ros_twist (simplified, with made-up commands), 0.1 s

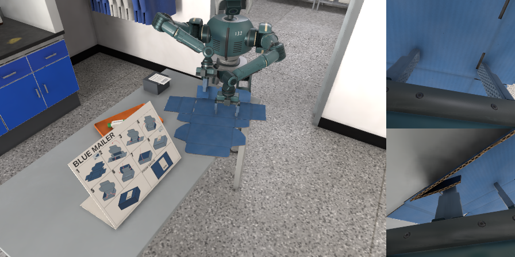R 417 -83 58, 43 1 -90, 31 94 16, 0. L 552 58 15, 1 0 -100, -2 100 0, 100. Base. Camera 1785 124 964, -74 -15 -66, -20 98 0

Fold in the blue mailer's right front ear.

right_twist: {linear: {x: 0.118, y: -0.098, z: 0.057}, angular: {x: -0.22, y: -0.04, z: 0.39}}
right_gripper: {position: 0.000}
left_twist: {linear: {x: 0.000, y: 0.000, z: 0.000}, angular: {x: 0.00, y: 0.00, z: 0.00}}
left_gripper: {position: 0.100}
cmd_vel: {linear: {x: 0.000, y: 0.000}, angular: {z: 0.00}}
